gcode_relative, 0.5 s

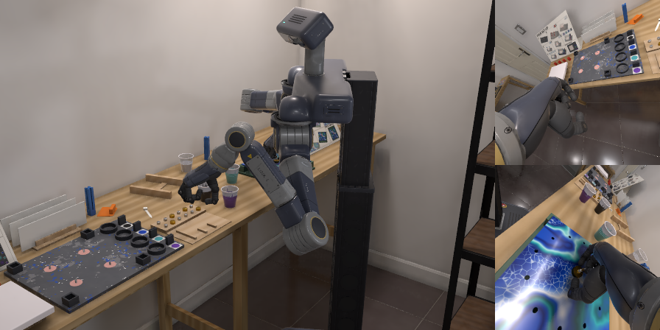R 182 -573 39, 0 1 -100, 55 83 0, 17, tips 17 24 106, 17 69 108, 6 43 74, -10 40 66, -22 39 60. L 322 379 274, 0 0 -100, -100 0 0, 15, tips 17 -26 107, 17 -68 108, 6 -44 74, -10 -40 66, -21 -39 60. Base. Camera 24 1741 934, 11 -92 -36, -99 -12 0

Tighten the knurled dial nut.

T1 G91 G1 X0.0 Y0.0 Z0.0 A0.0 B0.0 C0.0 S7.2
T1 M100 (thumb) 1.0 5.9 -1.7
T1 M100 (index) 1.2 -9.5 -1.9
T1 M100 (middle) 0.0 0.0 -2.1
T1 M100 (ring) 0.0 0.0 -2.1
T1 M100 (little) 1.0 0.4 -1.2
